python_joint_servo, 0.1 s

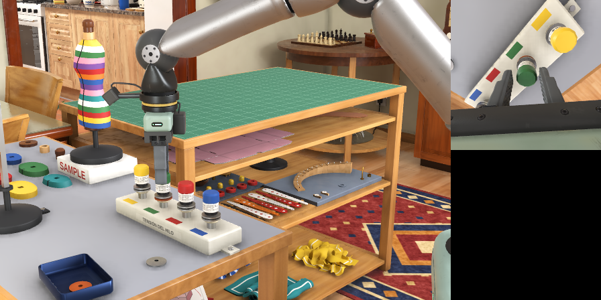R joints -13 35 -9 79 6 66 166, 628 72 96, 0 0 -100, 29 -96 0, 37. Torso joints 393. Base. Camera 207 1084 465, 27 -92 -29, -96 -28 0
arm.servo_j([-0.228, 0.617, -0.164, 1.382, 0.104, 1.152, 2.896])
arm.gripper.move(0.037)
torso.move(0.393)
base.move(0.000, 0.000, 0.000)

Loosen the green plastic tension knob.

arm.servo_j([-0.228, 0.616, -0.163, 1.383, 0.100, 1.149, 2.938])
